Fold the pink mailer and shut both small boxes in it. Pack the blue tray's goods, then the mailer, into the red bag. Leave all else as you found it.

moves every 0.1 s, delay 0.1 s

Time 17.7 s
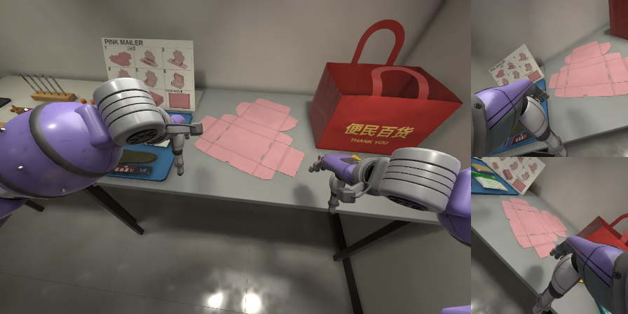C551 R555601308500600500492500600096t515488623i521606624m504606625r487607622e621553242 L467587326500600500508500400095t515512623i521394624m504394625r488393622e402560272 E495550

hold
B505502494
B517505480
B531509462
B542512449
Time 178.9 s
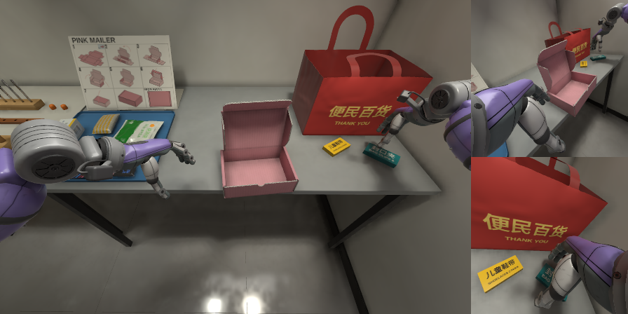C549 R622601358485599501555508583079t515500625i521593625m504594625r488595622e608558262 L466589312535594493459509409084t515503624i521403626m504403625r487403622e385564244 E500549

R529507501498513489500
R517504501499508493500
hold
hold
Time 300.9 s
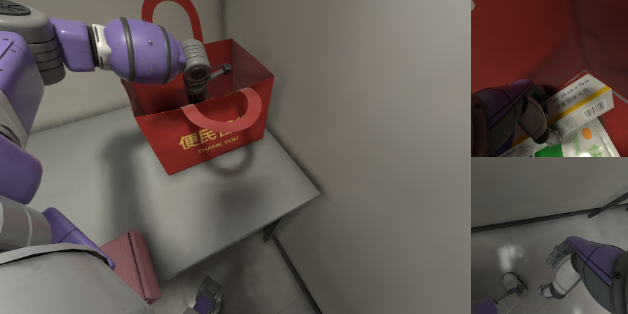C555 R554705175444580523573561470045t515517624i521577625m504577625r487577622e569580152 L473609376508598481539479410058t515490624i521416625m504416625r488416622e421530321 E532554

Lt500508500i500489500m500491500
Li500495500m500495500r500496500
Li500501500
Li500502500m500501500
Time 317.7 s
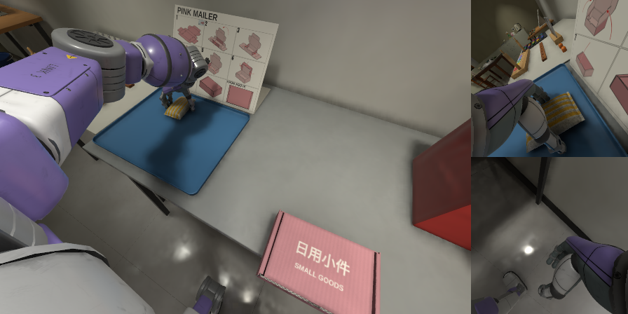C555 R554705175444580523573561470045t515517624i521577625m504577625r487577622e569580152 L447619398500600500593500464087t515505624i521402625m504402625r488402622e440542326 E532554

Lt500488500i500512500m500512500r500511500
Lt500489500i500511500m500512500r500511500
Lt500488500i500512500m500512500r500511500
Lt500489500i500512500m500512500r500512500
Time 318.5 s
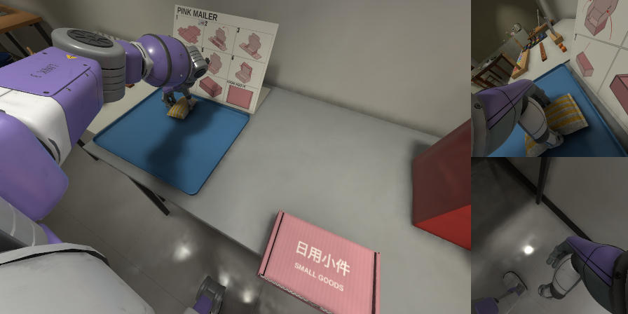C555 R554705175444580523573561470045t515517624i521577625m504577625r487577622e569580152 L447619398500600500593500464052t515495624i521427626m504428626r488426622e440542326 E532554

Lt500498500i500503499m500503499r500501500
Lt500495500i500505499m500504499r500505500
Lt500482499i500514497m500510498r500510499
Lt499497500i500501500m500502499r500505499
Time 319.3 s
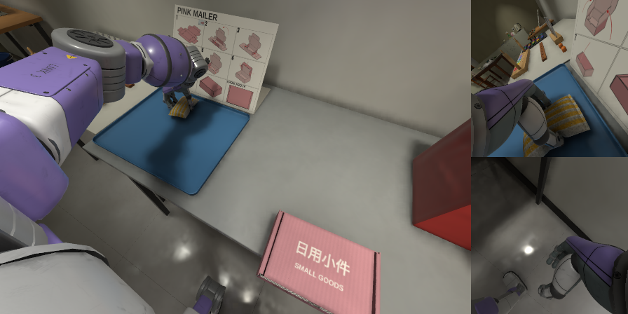C555 R554705175444580523573561470045t515517624i521577625m504577625r487577622e569580152 L447619398500600500593500464042t516494624i521435625m504436625r487436622e440542326 E532554

Lt500476497i499512497m500507498r501507499
Lt500486500i500505499m500502499r501503499
Lt501474496i500511497m500506498r500506499
Lt499490499i500503499m500501500r500501499
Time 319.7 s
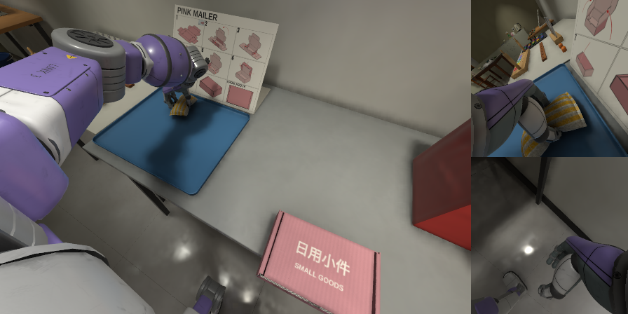C555 R554705175444580523573561470045t515517624i521577625m504577625r487577622e569580152 L447619398500600500593500464028t516483624i520440625m504440624r487439622e440542326 E532554

Lt500477495i499511496m501506498r500506499
Lt499492499i500502499m501500500r500501499
Lt500480495i500509497m500504498r500505499
Lt499495500i500500501m500500501r501500499
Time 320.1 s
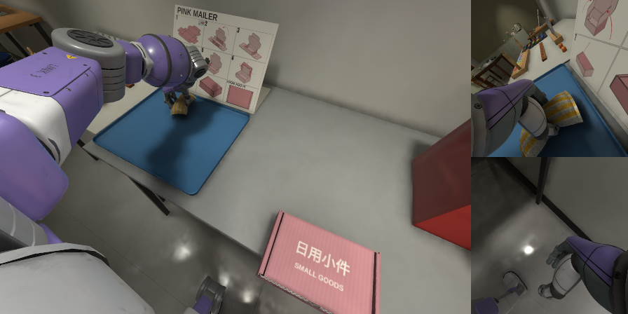C555 R554705175444580523573561470045t515517624i521577625m504577625r487577622e569580152 L447619398500600500593500464017t517474623i520442624m504442624r487440622e440542326 E532554

Lt500484496i500507498m500504499r501505499
Lt499497500i500500501m500499500r501500499
Lt500487497i500507498m500503499r500506499
Lt500485496i500508497m500504499
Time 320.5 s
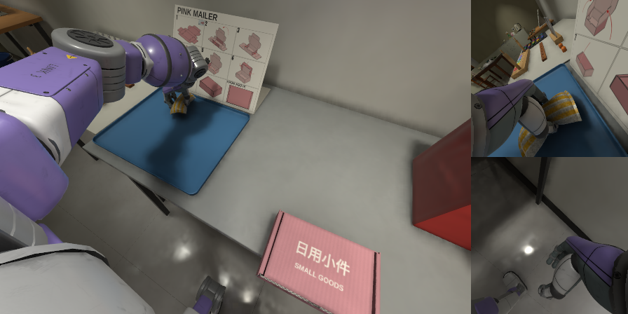C555 R554705175444580523573561470045t515517624i521577625m504577625r487577622e569580152 L447619398500600500593500464013t516471623i521441625m504442624r488440622e440542326 E532554

Lt500487497i500508497m500504499
Lt499494499i500504499m500502500r500505499
Lt499498500i500502500m500500501
Lt499499500i500501500
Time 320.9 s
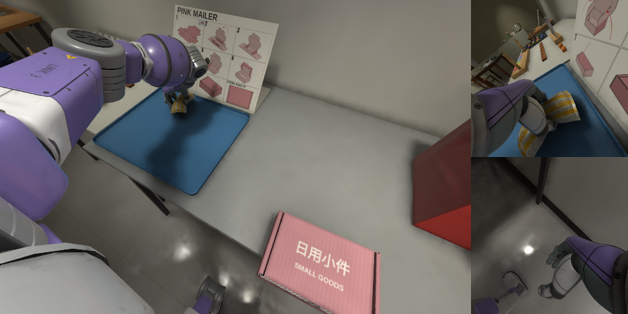C555 R554705175444580523573561470045t515517624i521577625m504577625r487577622e569580152 L447619398500600500593500464008t516467623i521443624m504444624r487443622e440542326 E532554

Lt499498500r501504499
Lt499498500
Li499502500
hold
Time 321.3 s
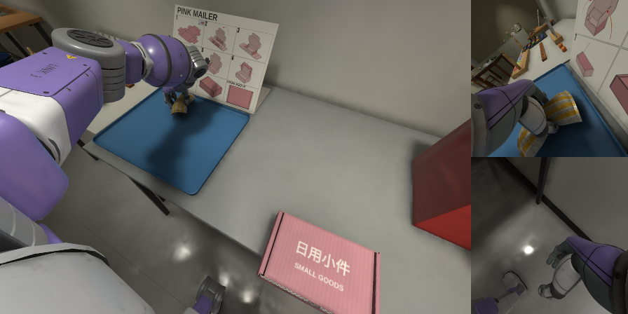C555 R554705175444580523573561470045t515517624i521577625m504577625r487577622e569580152 L447619398500600500593500464015t516473624i522441625m504443625r487444622e440542326 E532554

Lt500496500
Lt500495499
L500494500
L500484500t499494499r500504499
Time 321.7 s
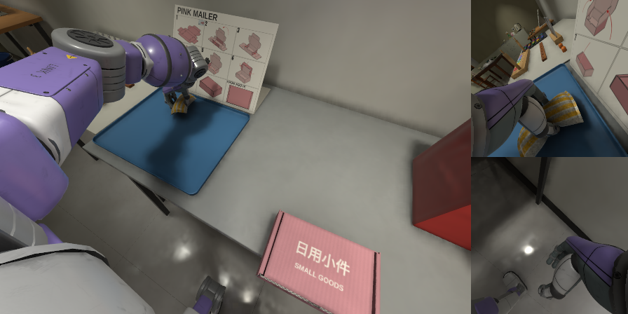C555 R554705175444580523573561470045t515517624i521577625m504577625r487577622e569580152 L447619398500600500593500464019t516476625i521439626m504443625r487444622e440542326 E532554

L500475500e491483500
L500468500
L500464499
L502461498500502500500
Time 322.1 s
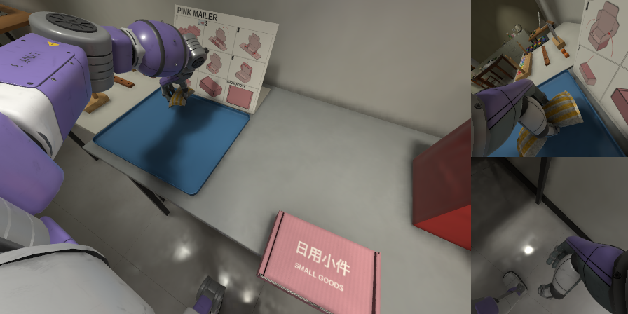C555 R554705175444580523573561470045t515517624i521577625m504577625r487577622e569580151 L447609398500600500593500464020t516477625i521439626m504443625r487445623e436535326 E532554

L506460494500505500500
L511459489501509501500
L515462484502513502500e480480493
L518465481502515503500
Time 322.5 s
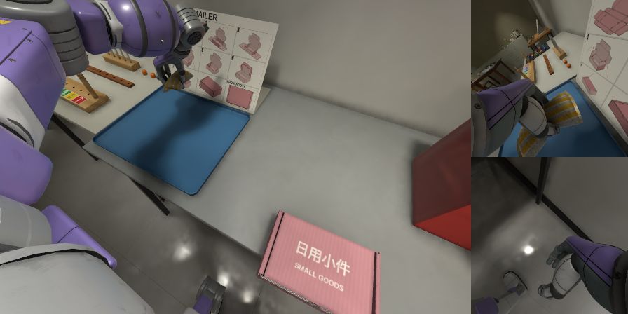C555 R554705174444580523573561470045t515517624i521577625m504577625r487577622e569580151 L449591395499600502590501457020t516477625i521439626m504443625r487445623e428528324 E532554

L520466479502516503500
L520469479501517502500
L520468479501517502500
L520468479502517502500
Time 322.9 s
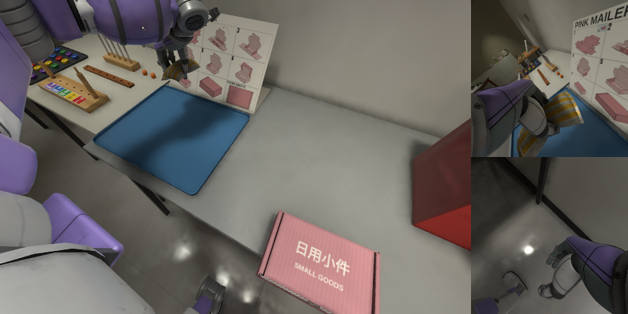C555 R554705175444580523573561470045t515517624i521577625m504577625r487577622e569580152 L457577387496600506577507437020t516477625i521439626m504443625r487445623e420522320 E532554

L520468479502517502500
L520468479502517502500
L520468479502517502500e495489495
L520469480502517503500e497488496
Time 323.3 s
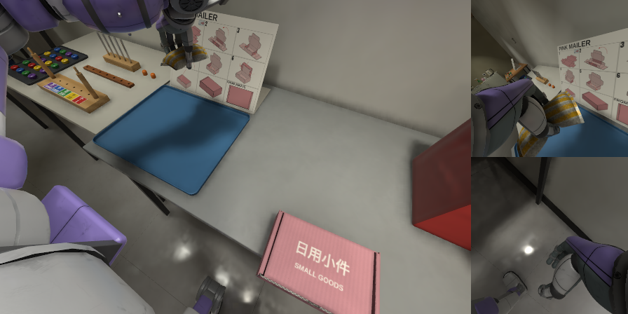C555 R554705175444580523573561470045t515517624i521577625m504577625r487577622e569580152 L466562377495599511558512419020t516477625i521439626m504443625r487445623e415518317 E532554

L520469479502517503500e496490496
L520468479502517502500e499490497
L515475484501513501500
L507488492
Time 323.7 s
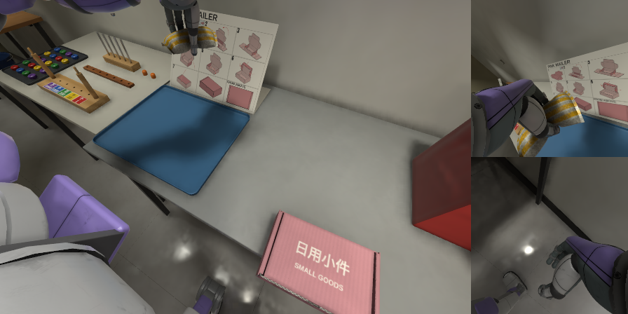C555 R554705175444580523573561470045t515517624i521577625m504577625r487577622e569580152 L475548368495599516535517408020t516477625i521439626m504443625r487445623e414514316 E532554

hold
hold
hold
hold
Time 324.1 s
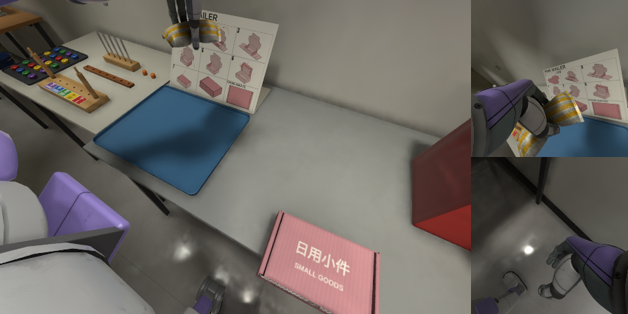C555 R554705175444580523573561470045t515517624i521577625m504577625r487577622e569580152 L477545366495599517530517406020t516477625i521439626m504443625r487445623e414513315 E532554

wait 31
B501498495
B504496486
B507492476
B510489468
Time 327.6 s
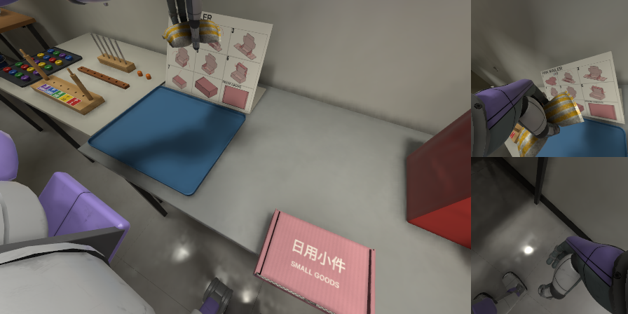C555 R554705175444580523574561470045t515517624i521577625m504577625r487577622e569580152 L477545366495599517530517406020t516477625i521439626m504443625r487445623e412513315 E532554

B512486459
B514484451
B515481444
B517479437
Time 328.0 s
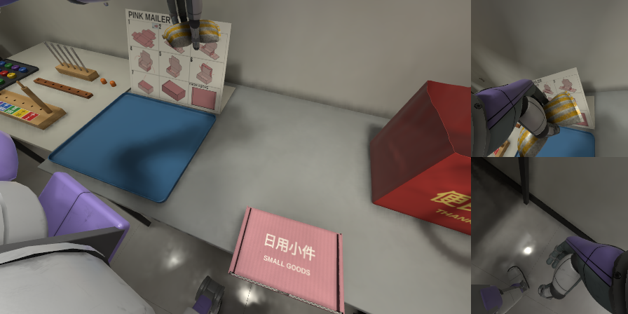C555 R554705175444580523573561469045t515517624i521577625m504577625r487577622e569580153 L477545366495599516530517406020t516477625i521439626m504443625r487445623e410513313 E532554

B519476430
B520475425
B521474424
B522473421
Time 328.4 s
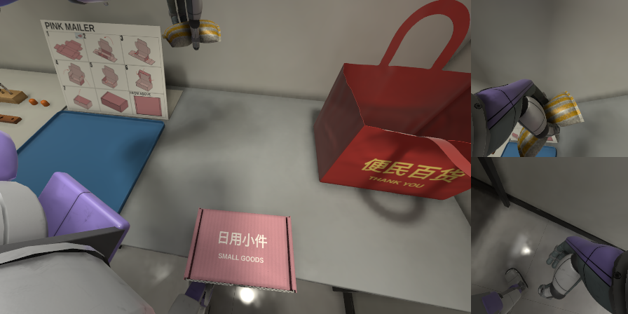C555 R554705175444580523573561469045t515517624i521577625m504577625r487577622e569580154 L477545366495599516530517406020t516477625i521439626m504443625r487445623e409513312 E532554

B522472420
B522472419
B521473421
B520474423
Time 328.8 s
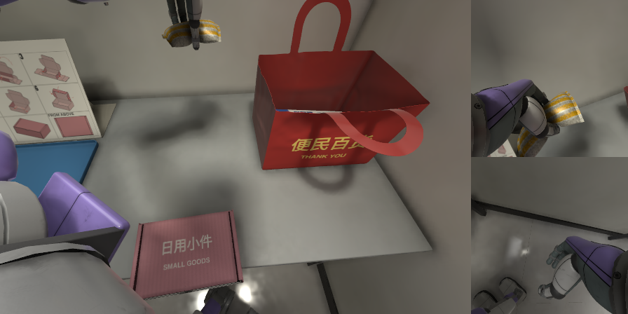C555 R554705175444579523573561470045t515517624i521577625m504577625r487577622e569580154 L477545366495599516530517406020t516477625i521439626m504443625r487445623e408513313 E532554

B519475426
B518477433
B518479437
L500500500 B516482445
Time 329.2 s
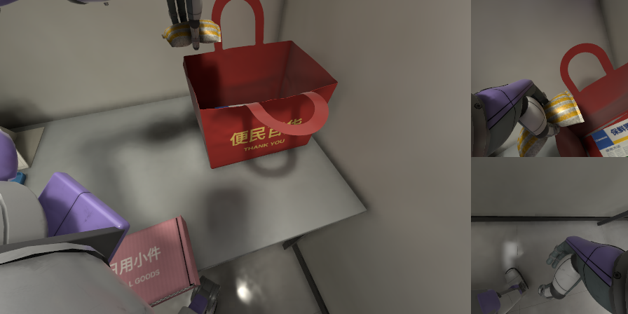C555 R554705175444579523573561470045t515517624i521577625m504577625r487577622e569580153 L476545366495599516530517406020t516477625i521439626m504443625r487445623e410513313 E532554

B514484451
B511487460
B509489468
B506493478
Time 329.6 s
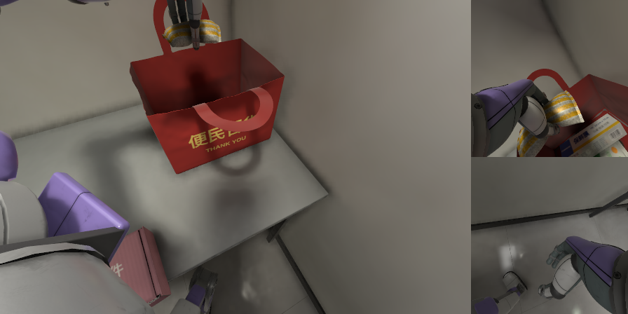C555 R554705175444579523573561470045t515517624i521577625m504577625r487577622e569580153 L477545366495599516530517406020t516477625i521439626m504443625r487445623e412513314 E532554

B503496487
hold
hold
hold
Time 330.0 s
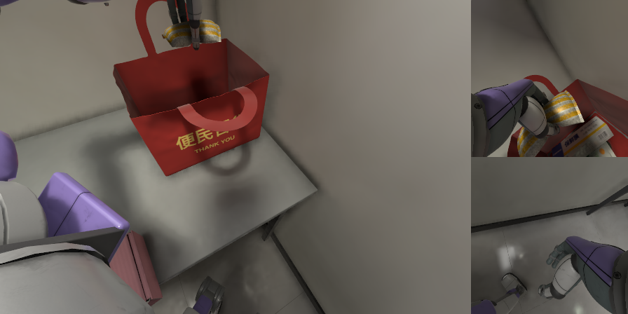C555 R554705175444580523573561470045t515517624i521577625m504577625r487577622e569580152 L477545366495599516530517406020t516477625i521439626m504443625r487445623e414513315 E532554

hold
hold
hold
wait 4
L498518505497498499500
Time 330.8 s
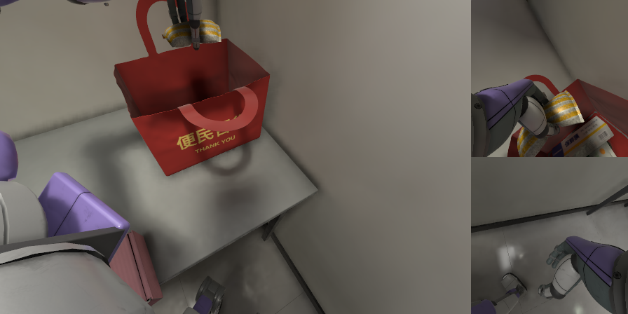C555 R554705175444580523573561470045t515517624i521577625m504577625r487577622e569580152 L477545366495599516530517406020t516477625i521439626m504443625r487445623e414513315 E532554

L495537509493496498500
L494545511492496497500
L495543511492496497500
L495542510492496497500e503510503
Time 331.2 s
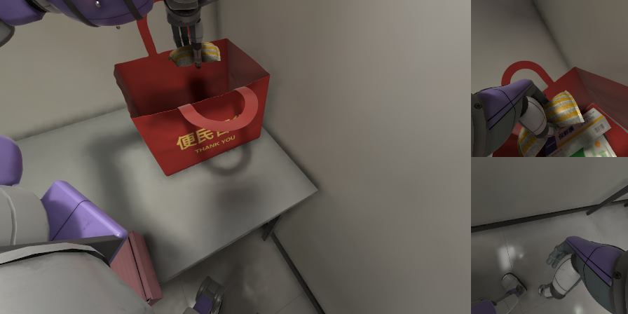C555 R554705175444580523573561469045t515517624i521577625m504577625r487577622e569580152 L475560370498600507535507407020t516477625i521439626m504443625r487445623e414517316 E532554

L495543509493496497500e502508502
L495543509493496496500e503508504
L495543509493496496500
L495539509494497497500
